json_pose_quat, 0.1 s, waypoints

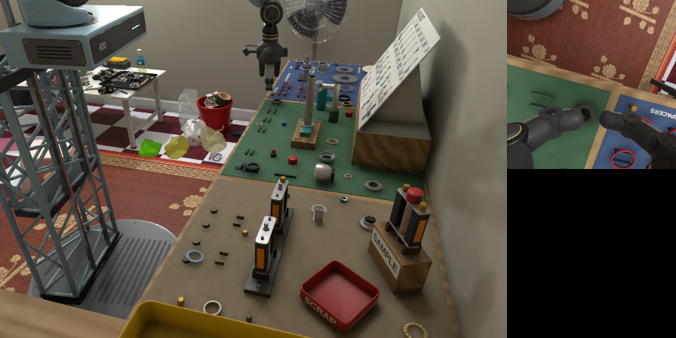R 527 507 827, 0 -1 -100, -8 100 -1, 19, tips 0 -22 158, 30 124 157, 0 20 160, -30 125 157. Base. Camera 634 -916 1359, -10 84 -54, 99 12 0
{"arm": {"position": [0.527, 0.507, 0.827], "rotation": [0.001, 0.040, -0.999, 0.005], "gripper": 0.019, "thumb": [0.000, -0.022, 0.158], "index": [0.030, 0.124, 0.157], "middle": [0.000, 0.020, 0.160], "ring": [-0.030, 0.125, 0.157]}, "base": [0.000, 0.000, 0.000]}

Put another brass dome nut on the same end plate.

{"arm": {"position": [0.535, 0.578, 0.807], "rotation": [0.001, 0.155, -0.988, -0.001], "gripper": 0.018, "middle": [0.000, 0.019, 0.160], "ring": [-0.030, 0.123, 0.158]}}
